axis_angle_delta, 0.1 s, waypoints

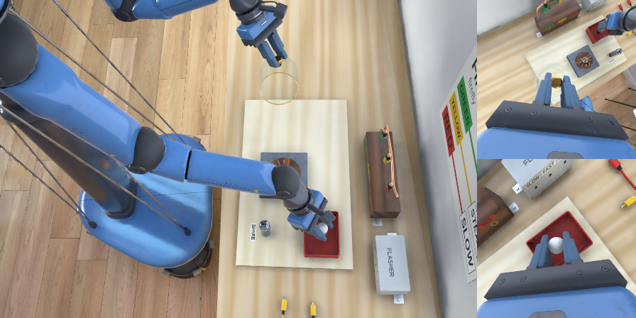R 609 -355 865, 42 -27 -87, -54 -84 0, 27. L 523 23 1082, 39 -38 -84, -70 -72 0, 22. Camera 494 -711 2097, -7 42 -91, 100 -4 -9

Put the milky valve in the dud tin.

right position: 0.0 -0.1 0.0; gripper: 5.2
left position: 0.0 0.1 0.1; rotation: 0.17 -0.28 -0.95 0.4; gripper: 0.0
